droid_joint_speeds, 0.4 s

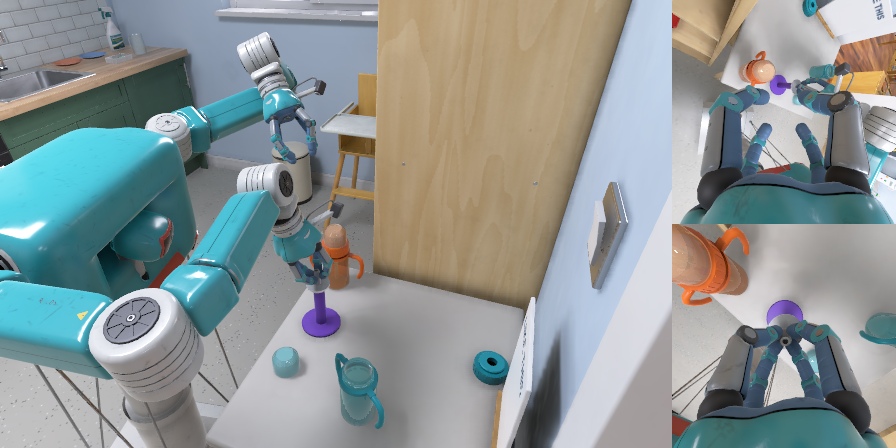R joints 91 31 -64 99 -100 87 8, 461 5 136, 26 18 -95, -17 -96 -23, 9, tips 0 -11 123, 13 0 123, 0 11 123, -9 0 123. L joints 75 69 -24 127 -83 88 54, 401 180 299, 46 -44 -77, 76 -25 60, 46, tips 0 29 123, 30 0 123, 0 -30 123, -29 0 123. Torso joints 398. Base. Camera 630 -585 657, -17 81 -56, 98 19 -3

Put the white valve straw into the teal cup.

[0.27, -0.01, 0.16, -0.24, 0.30, 0.24, -0.13, 1.00, 0.000, 0.000, 0.000, 0.000, 0.000, 0.000, 0.000, 0.000, 0.000, 0.000, 0.000, 0.000, 0.00, 0.00, 0.00, 0.00, 0.00, 0.00, 0.00, 0.64, 0.000, 0.000, 0.000, 0.000, 0.000, 0.000, 0.000, 0.000, 0.000, 0.000, 0.000, 0.000, 0.000, 0.000, 0.000, 0.000]
